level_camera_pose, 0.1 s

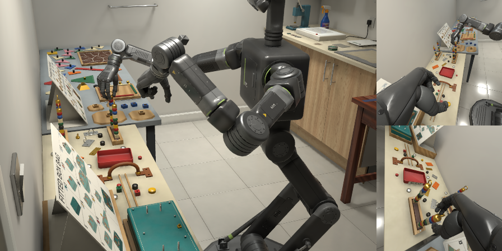R -345 642 1774, 1 100 0, -44 0 -90, 27, tips 15 26 124, 23 67 125, 6 68 125, -10 40 66, -22 39 59. L -88 451 1236, 23 92 32, 84 -2 -54, 29, tips 15 -16 124, 15 -78 125, 6 -44 74, -10 -41 66, -22 -39 59. Base. Camera 826, 0 41 91, 100 -1 0
R414661693501600500456500410027t500500500i500500500m500500500r500500500l500500500 L478613559523592532584498446029t500500500i500500500m500500500r500500500l500500500 B500500500

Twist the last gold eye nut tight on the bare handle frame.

R414661693500600499459500409027 L478613559523592532584497446030
